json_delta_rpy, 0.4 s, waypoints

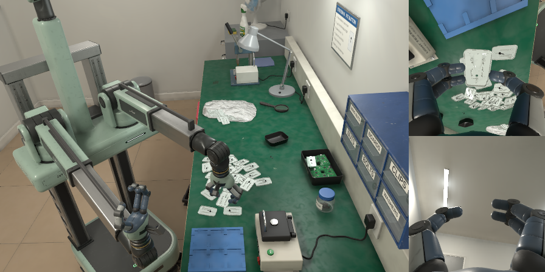R 698 -172 1160, 0 0 100, -47 88 0, 47, tips 0 -32 130, 12 31 130, -12 32 130. L 657 206 851, -7 13 -99, -92 -38 2, 38, tips 0 29 130, 12 -26 131, -12 -26 131. Camera 1337 -422 1738, -65 53 -54, 67 73 -9

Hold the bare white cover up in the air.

{"right": {"position": {"x": -29.0, "y": 94.3, "z": -59.2}, "rotation": {"roll": 0.3, "pitch": -0.3, "yaw": 8.7}, "thumb": {"thumb_x": 0.0, "thumb_y": 0.0, "thumb_z": -0.1}, "index": {"index_x": 0.0, "index_y": 0.7, "index_z": 0.6}, "middle": {"middle_x": 0.0, "middle_y": 0.5, "middle_z": 0.4}}, "left": {"position": {"x": -1.2, "y": -46.0, "z": 147.1}, "rotation": {"roll": -3.6, "pitch": 0.0, "yaw": -24.3}, "grip": 0.18, "thumb": {"thumb_x": 0.0, "thumb_y": -7.9, "thumb_z": -3.1}, "index": {"index_x": 0.0, "index_y": 6.0, "index_z": -2.2}, "middle": {"middle_x": 0.0, "middle_y": 6.0, "middle_z": -2.2}}}
